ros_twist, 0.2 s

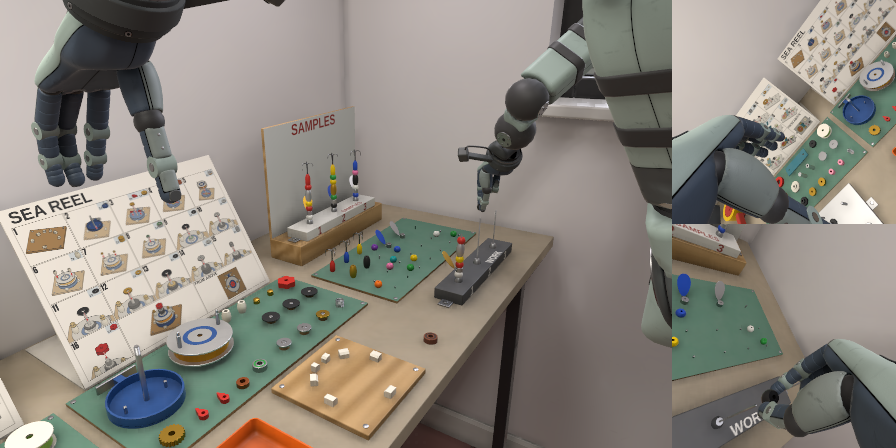R 462 -293 940, 9 4 -100, 50 -86 1, 4, tips 13 27 105, 13 50 106, 6 38 54, -8 35 49. L 434 504 1198, -1 0 -100, -100 0 1, 81, tips 13 10 103, 18 -89 104, 3 -89 105, -11 -90 102. Base. Camera 107 697 1294, 56 -75 -36, -81 -59 -3

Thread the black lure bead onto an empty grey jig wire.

right_twist: {linear: {x: -0.003, y: 0.003, z: -0.037}, angular: {x: 0.00, y: 0.00, z: 0.00}}
right_gripper: {position: 0.000}
right_thumb: {thumb_x: 0.000, thumb_y: 0.000, thumb_z: 0.000}
right_index: {index_x: 0.000, index_y: 0.000, index_z: 0.000}
right_middle: {middle_x: 0.000, middle_y: 0.000, middle_z: 0.000}
right_ring: {ring_x: 0.000, ring_y: 0.000, ring_z: 0.000}
left_twist: {linear: {x: 0.002, y: 0.002, z: -0.002}, angular: {x: 0.00, y: 0.00, z: 0.00}}
left_gripper: {position: 0.081}
left_thumb: {thumb_x: 0.000, thumb_y: 0.000, thumb_z: 0.000}
left_index: {index_x: 0.000, index_y: 0.000, index_z: 0.000}
left_middle: {middle_x: 0.000, middle_y: 0.000, middle_z: 0.000}
left_ring: {ring_x: 0.000, ring_y: 0.000, ring_z: 0.000}
cmd_vel: {linear: {x: 0.000, y: 0.000}, angular: {z: 0.00}}
